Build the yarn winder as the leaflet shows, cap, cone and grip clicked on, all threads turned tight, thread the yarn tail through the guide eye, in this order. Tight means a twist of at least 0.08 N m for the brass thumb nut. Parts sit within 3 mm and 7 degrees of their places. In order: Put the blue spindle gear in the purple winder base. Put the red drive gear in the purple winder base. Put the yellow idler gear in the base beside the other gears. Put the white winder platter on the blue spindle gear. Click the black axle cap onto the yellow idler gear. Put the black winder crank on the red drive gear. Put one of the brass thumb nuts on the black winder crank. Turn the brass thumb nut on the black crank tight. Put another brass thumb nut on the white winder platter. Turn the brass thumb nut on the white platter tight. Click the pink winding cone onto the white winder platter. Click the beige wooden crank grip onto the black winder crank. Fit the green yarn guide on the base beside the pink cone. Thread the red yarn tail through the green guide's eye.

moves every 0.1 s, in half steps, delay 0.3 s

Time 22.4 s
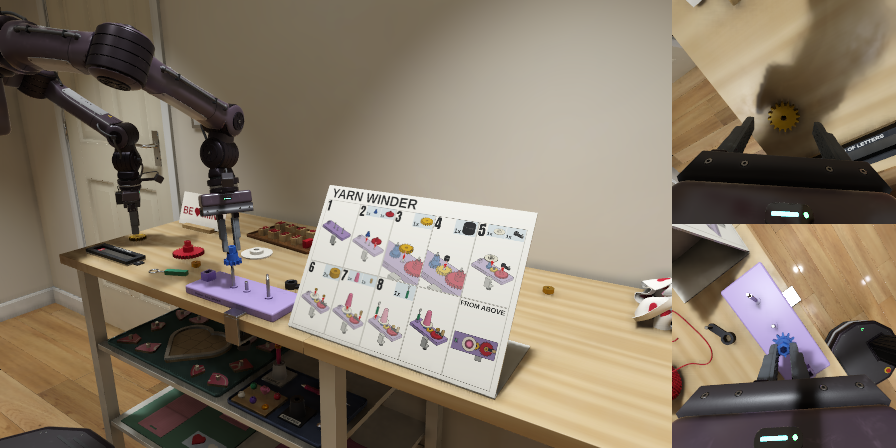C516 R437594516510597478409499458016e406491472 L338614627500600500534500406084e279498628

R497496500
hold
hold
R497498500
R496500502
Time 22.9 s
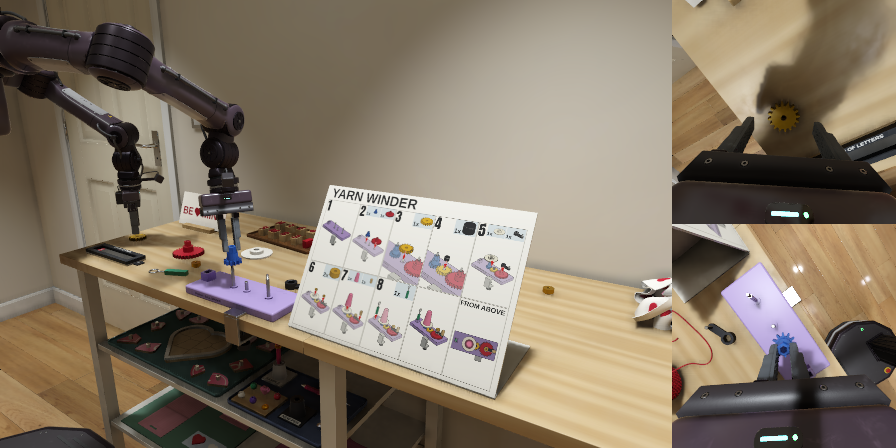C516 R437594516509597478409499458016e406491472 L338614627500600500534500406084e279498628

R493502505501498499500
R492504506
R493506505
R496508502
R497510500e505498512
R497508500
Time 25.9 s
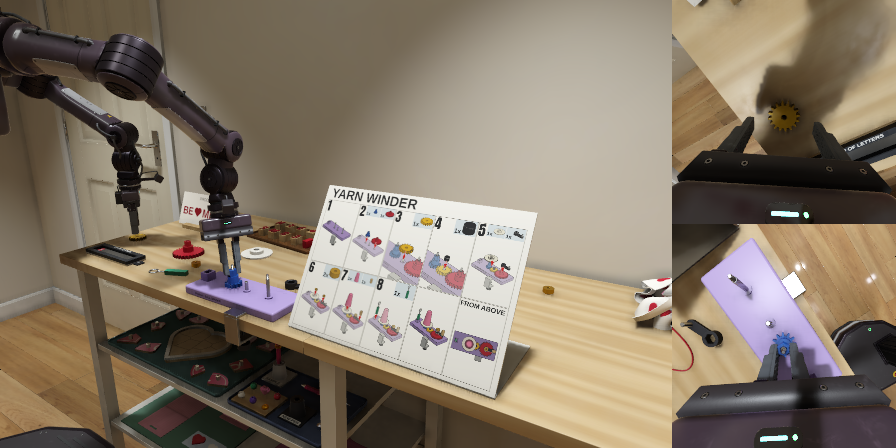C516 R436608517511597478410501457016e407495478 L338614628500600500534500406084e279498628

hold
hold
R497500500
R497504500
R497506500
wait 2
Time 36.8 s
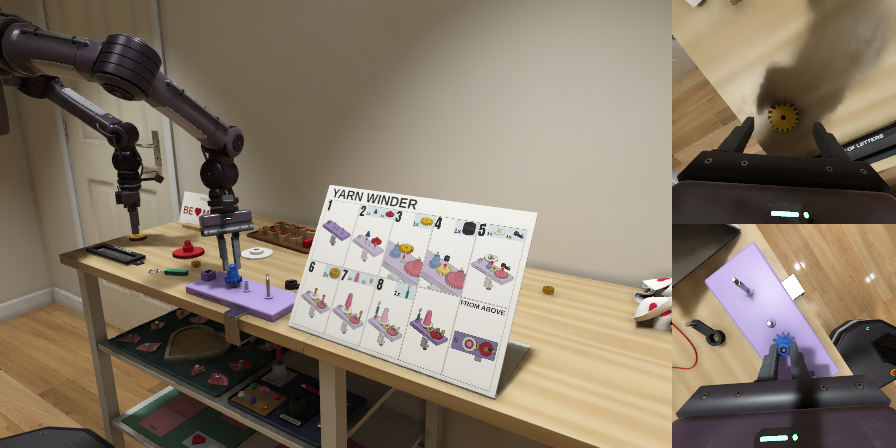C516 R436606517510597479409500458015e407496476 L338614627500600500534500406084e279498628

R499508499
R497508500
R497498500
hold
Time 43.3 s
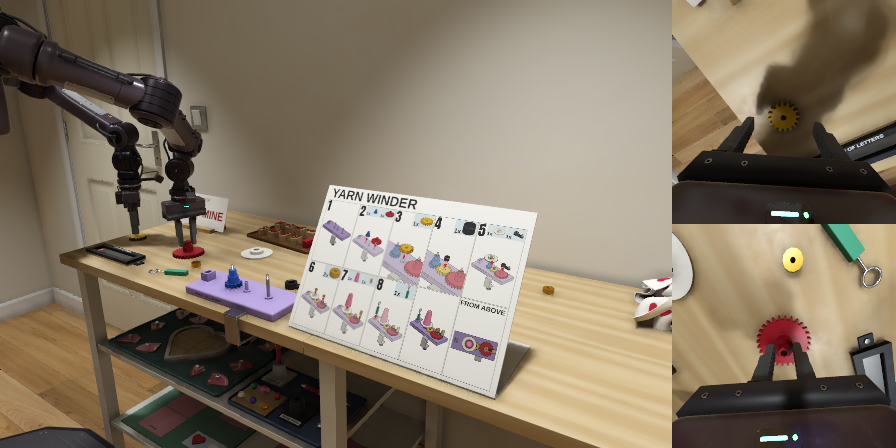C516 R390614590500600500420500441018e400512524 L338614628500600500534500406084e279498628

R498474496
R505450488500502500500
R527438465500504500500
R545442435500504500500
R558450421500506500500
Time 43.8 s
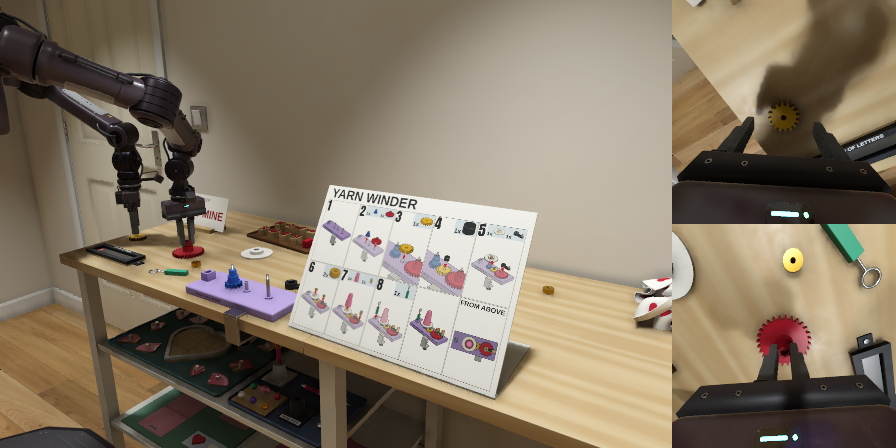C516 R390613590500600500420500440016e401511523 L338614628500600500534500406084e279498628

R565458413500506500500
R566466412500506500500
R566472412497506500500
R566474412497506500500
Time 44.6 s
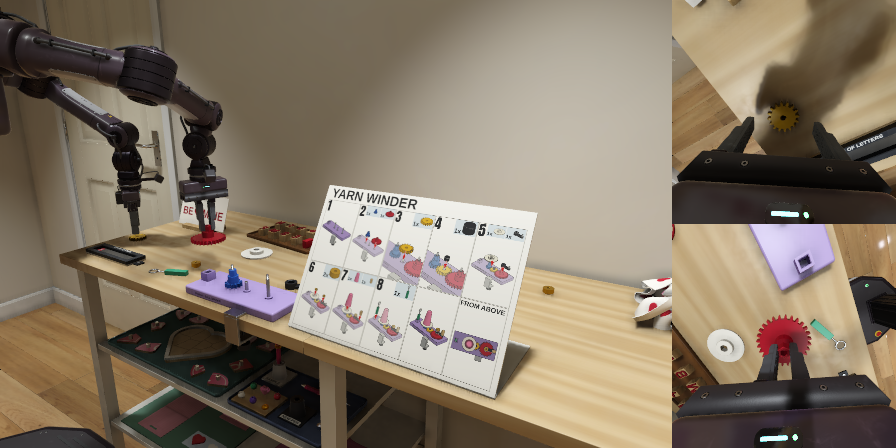C516 R417593555500600500415500448016e409496484 L338614627500600500534500406084e279498628

R568482410499508499500
R568484410500506500500
R568486407500506500500
R566488409499506499500
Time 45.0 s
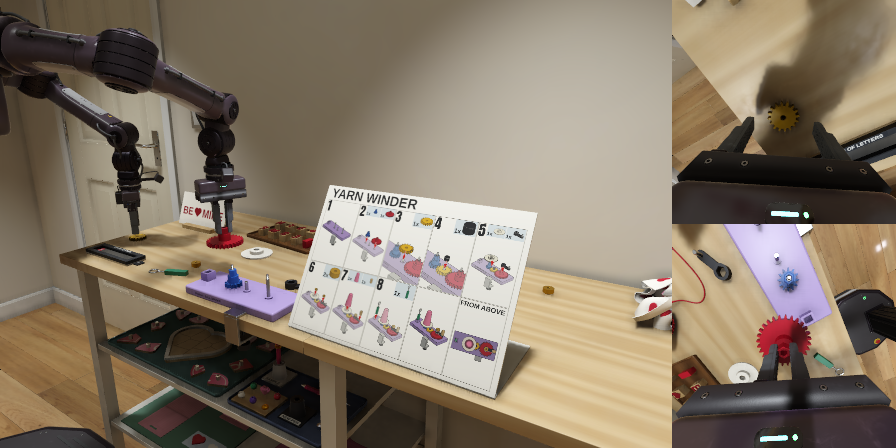C516 R432589535500600500413500451016e405491470 L338614627500600500534500406084e279498628

R566492412500506497500
R564500415501506499500
R556512424500504500500
R533528454499502499500
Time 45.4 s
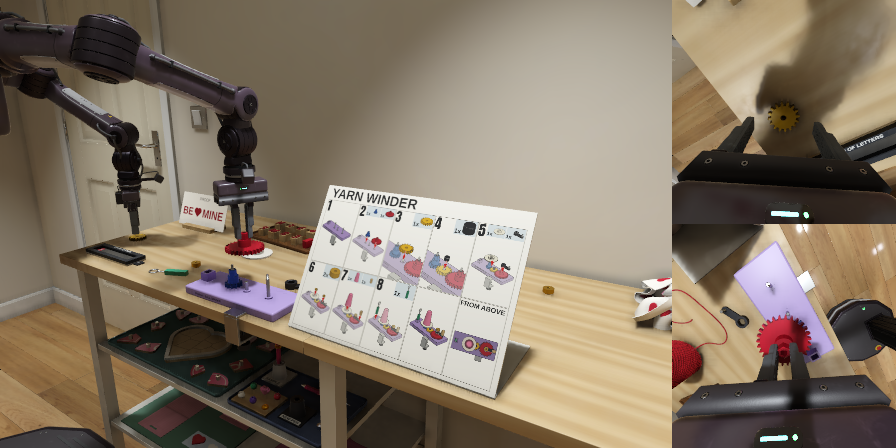C516 R446587517500600500411500455016e403488464 L338614627500600500534500406084e279498628

R511534485
R498522496
hold
hold
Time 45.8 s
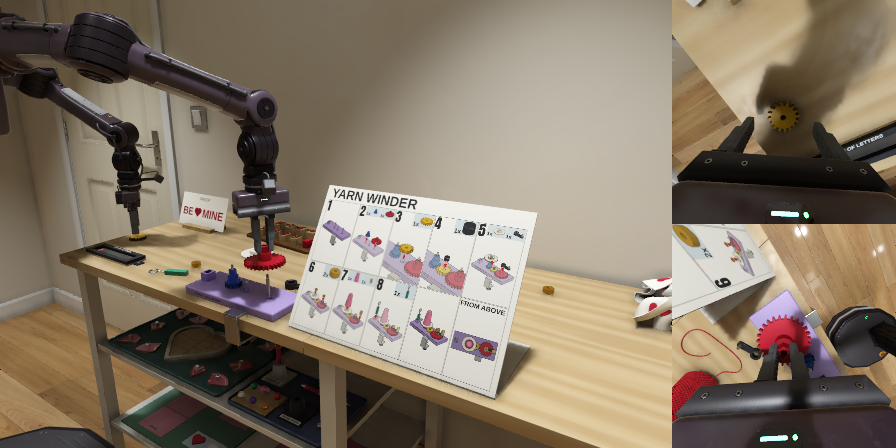C516 R458590502500600500409500458016e403488463 L338613627500600500534500406084e279498628

hold
R497498500
R497502503
R496504504501502501500
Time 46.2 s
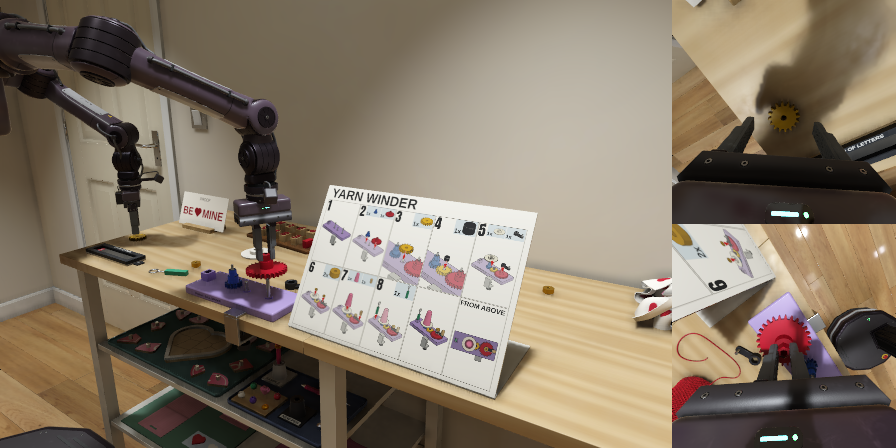C516 R458593501500600500409500458016e403489464 L338614628500600500534500406084e279498628

R497506503
R497506500500500500500
R497508497
R496508499
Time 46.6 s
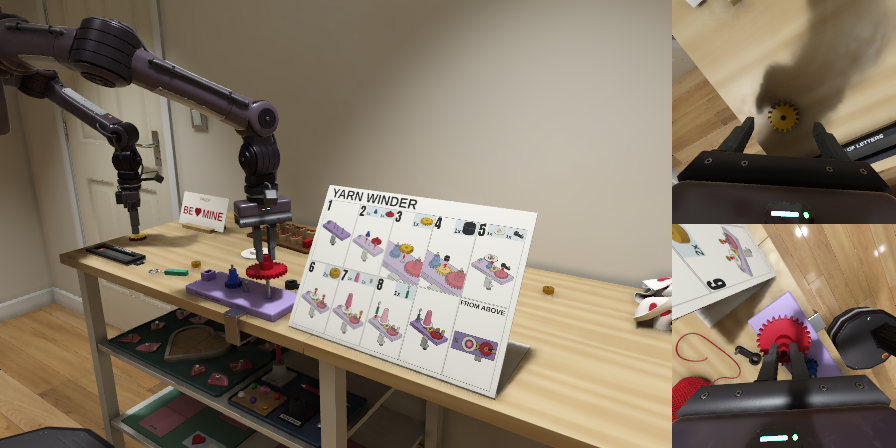C516 R458594502500600500409500458016e403490465 L338614627500600500534500406084e279498628

R497508500
R497508500
R497508500
R496508499
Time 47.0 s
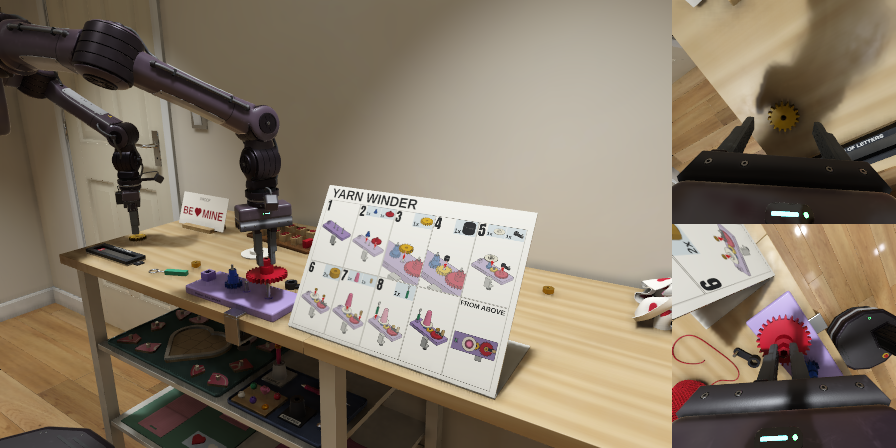C516 R458597502500600500409500458016e403491466 L338614627500600500534500406084e279498628

R496508499
R496508499
R496508499
R497508500
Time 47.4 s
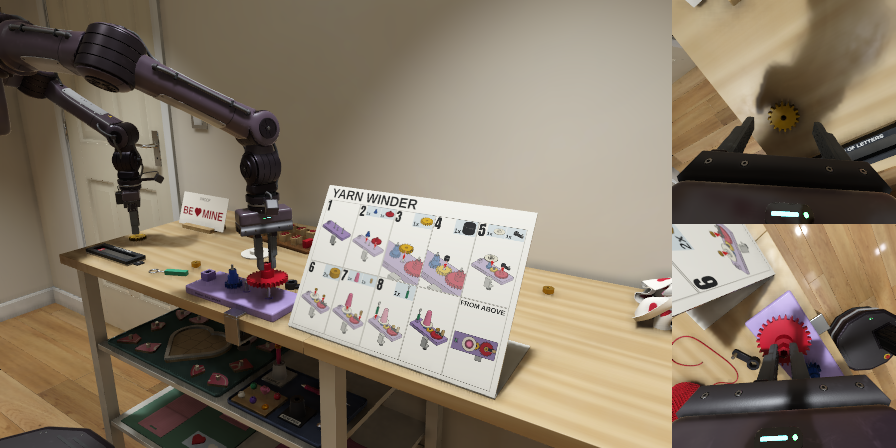C516 R459599502500600500409500458016e404492467 L338614627500600500534500406084e279498628

R497508500
R496508499
R496508499
R496508499
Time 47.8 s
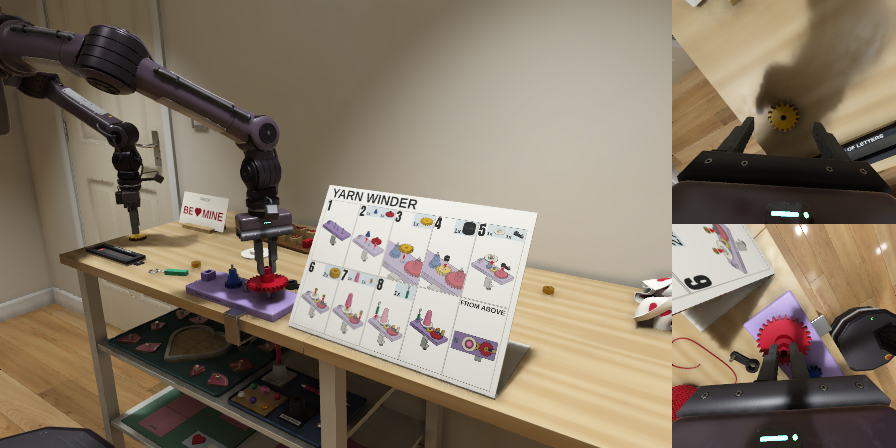C516 R459602502500600500409500458016e404493468 L338614627500600500534500406084e279498628

R496508499
R497508500
R497508500
R496508499
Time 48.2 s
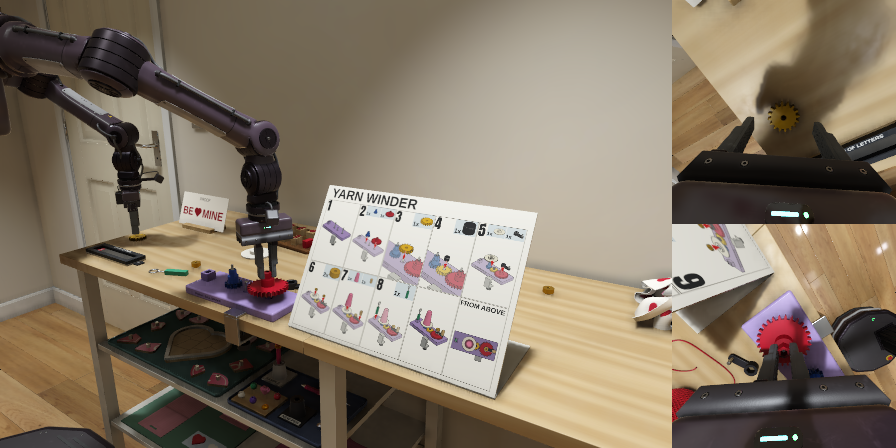C516 R459604502500600500409500458016e404494469 L338614627500600500534500406084e279498628

R496508499
R496508499
R496506499
R497504500
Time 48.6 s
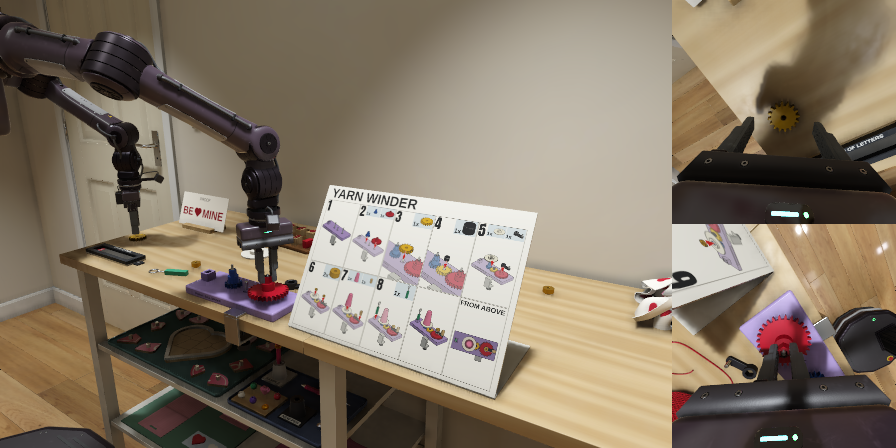C516 R459607502500600500409500458016e405495470 L338614627500600500534500406084e279498628

hold
R497498500
hold
hold
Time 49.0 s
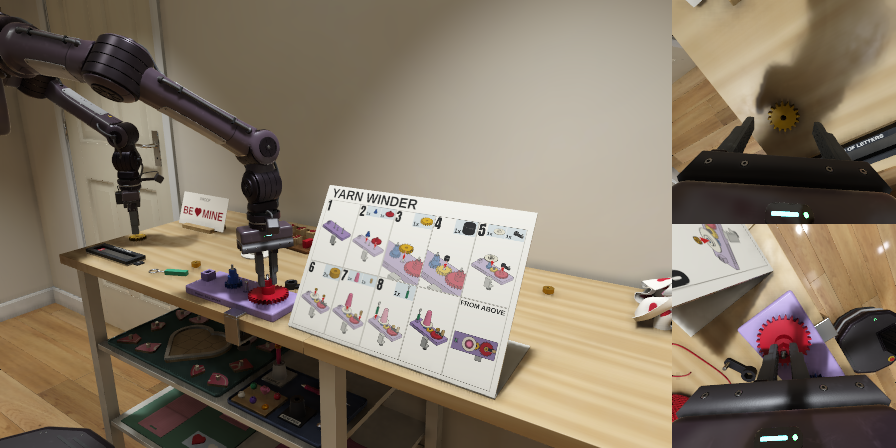C516 R459608502500600500409500458016e405496470 L338614627500600500534500406084e279498628

hold
hold
hold
R497498500500500500513
hold
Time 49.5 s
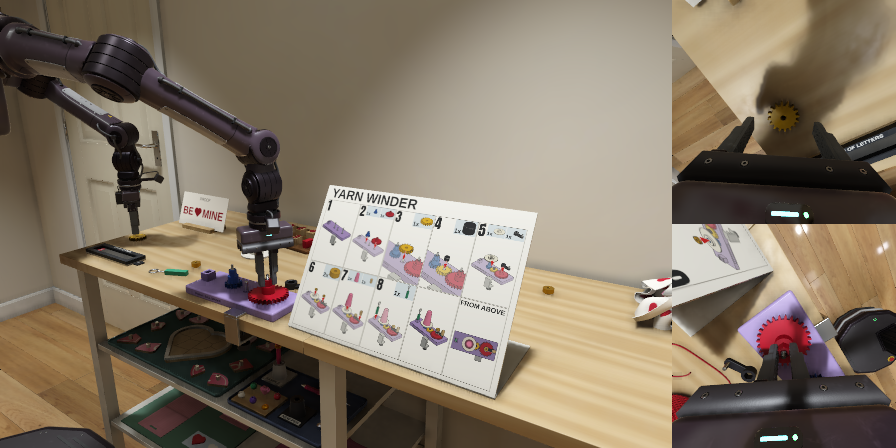C516 R459608502500600500409500458016e405496471 L338614627500600500534500406084e279498628

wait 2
R496498499 L497498500500500500485
R496486499 L497508500
R496468499 L501522501
R497454500 L500532500
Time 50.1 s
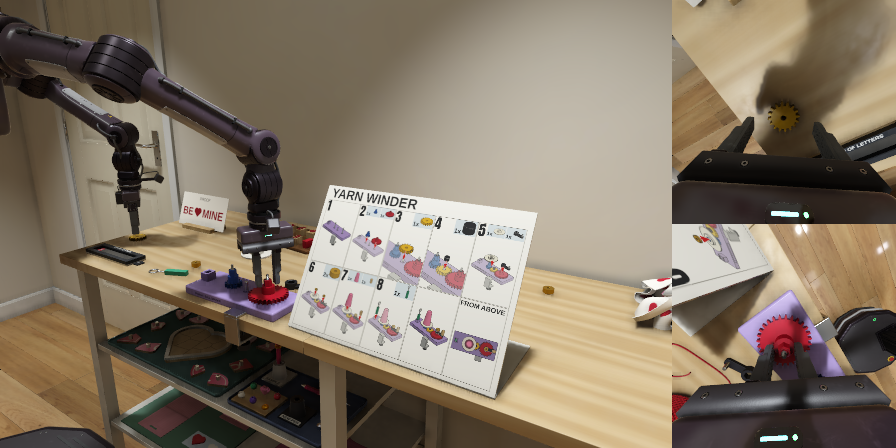C516 R459608502500600500409500458029e405496471 L338614627500600500534500406084e279498628

R497444497 L500532500500500497500
R497446500 L497522500
R496458499 L496510499
R497476500 L499502499
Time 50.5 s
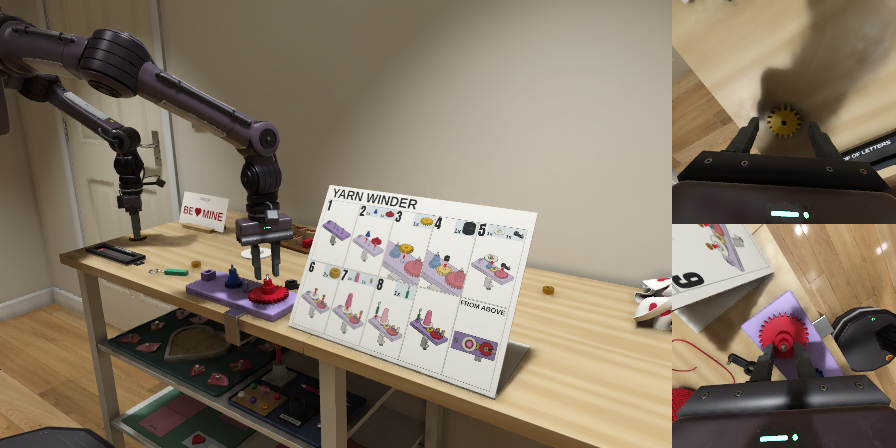C516 R458603502500600500409500458029e404493468 L339618628499600500534500406069e280502626

R497490500
hold
L497500500500500500474
hold
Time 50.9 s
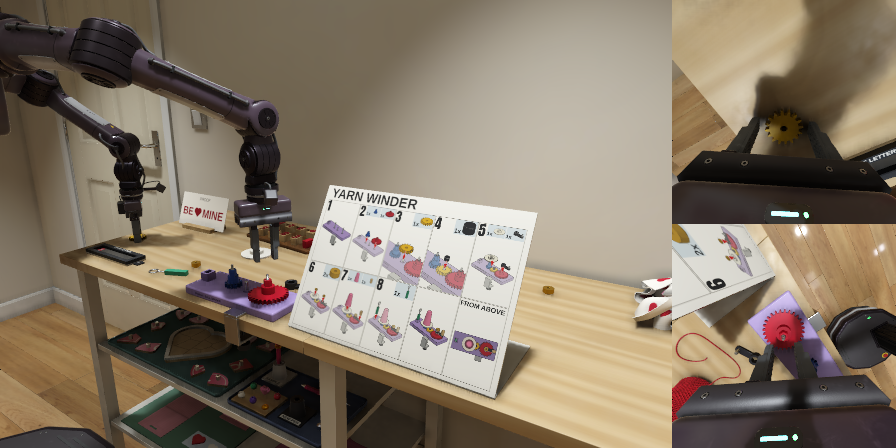C516 R458594502500600500409500458029e403490465 L339621628500600500534500406069e281504625

hold
hold
hold
hold
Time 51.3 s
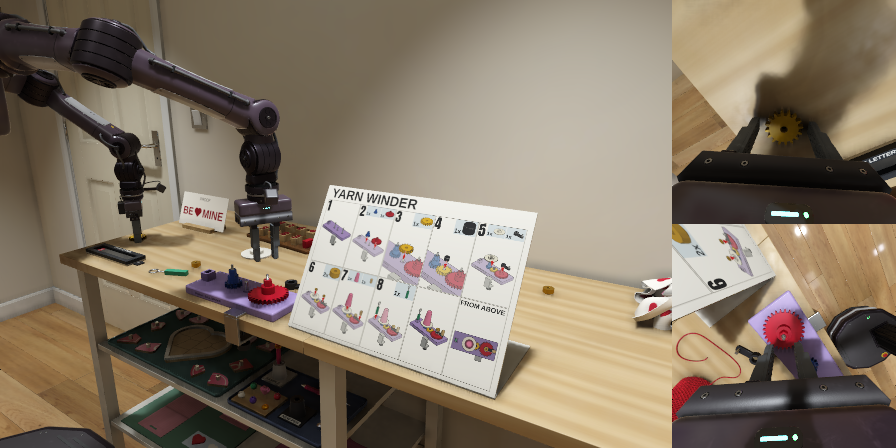C516 R458594502500600500409500458029e403490465 L339621628500600500534500406062e281504625

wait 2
R484496497500476500500 L497476497500502500500
R470494494500450500500 L494450492500508500500
R457492491501428499500 L479438467500520500500e484450521
R448492488501414499500 L463438437500534500500
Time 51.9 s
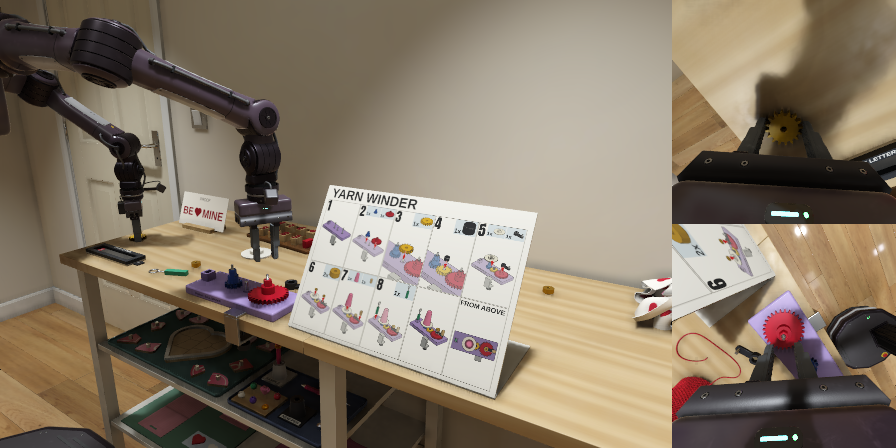C516 R458594502500600500409500458029e403490465 L339621628500600500534500406051e281504625

R444492487499408499500 L453444417500540500500
R446492489499406499500 L449450411499542501500
R447492490500406500500 L452452413499540501500e495462506
R451492491500412500500 L456454420500538500500
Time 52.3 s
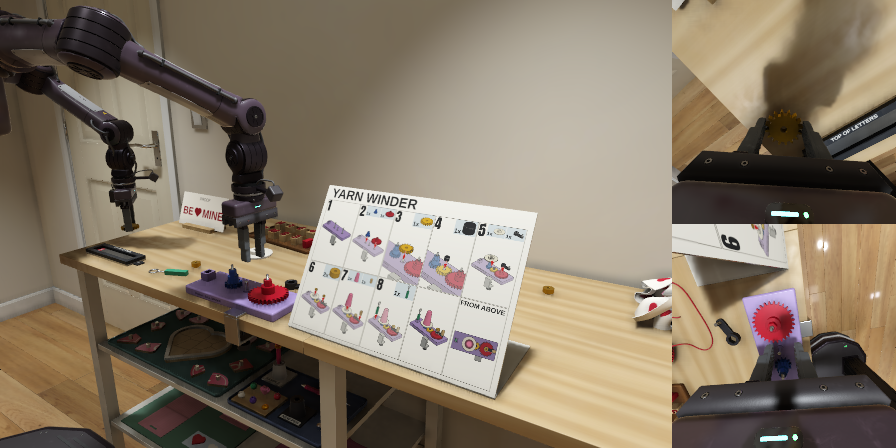C516 R449593500500600500449500414029e399484457 L334608618501600501516500401051e274492631

R459494492500426500500 L464462435500530500500
R468494493500444500500 L474470457499522501500
R481496497500470500500 L485484478
hold
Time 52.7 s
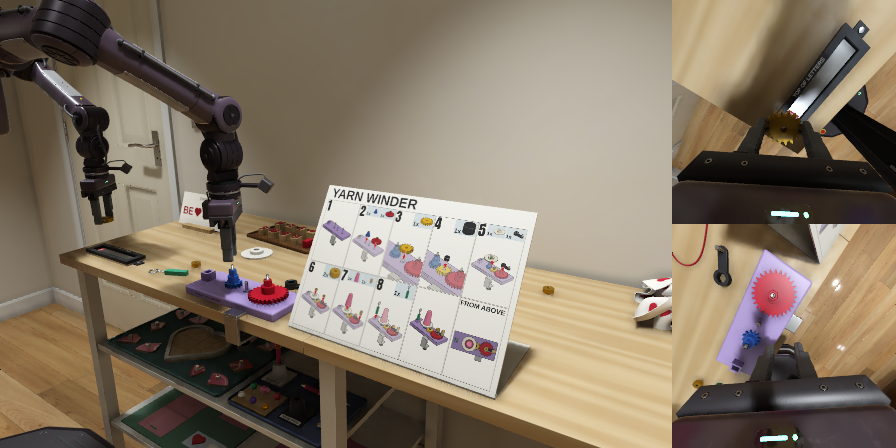C516 R439591498500600500509500400029e396481453 L325599602501600500488500401051e273486632

L499500499500500500500
hold
hold
B500497500
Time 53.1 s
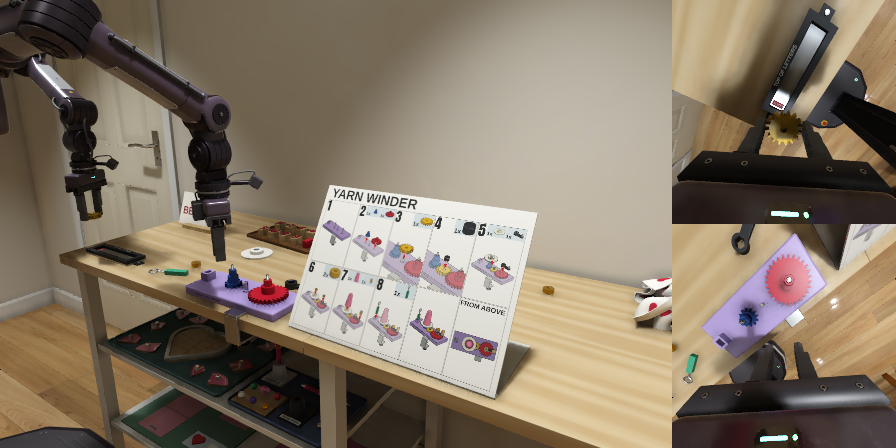C516 R435591497501600500535500406029e394479451 L321595596500600500479500402051e272483632

B500493500
B500488500
B500483500
B501478500
